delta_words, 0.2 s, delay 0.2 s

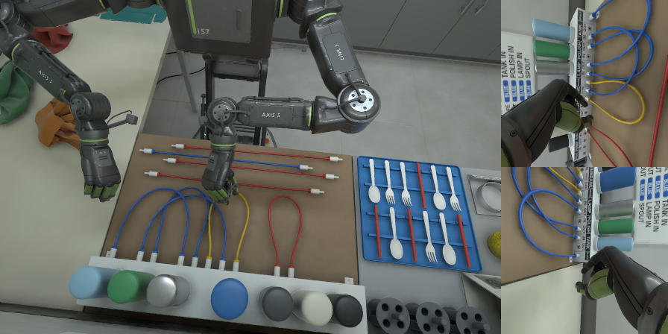R -368 687 222, -50 77 -40, 64 1 -77, 9, tips 15 30 124, 15 65 125, 6 43 74, -10 40 66, -21 39 59. L -32 688 217, 46 79 -41, 67 -1 75, 10, tips 15 -30 124, 15 -65 126, 7 -44 74, -10 -40 66, -21 -39 60. Base. Camera 810, 3 92 40, 100 -3 0

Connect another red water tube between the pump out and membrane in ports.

R left 7 up 7 away 52 cw 20 close 1t500500500i500500500m500500499l500500500 L right 51 up 6 away 57 ccw 23 tipright 1 open 1t500500500i500500500m500500500l500500500
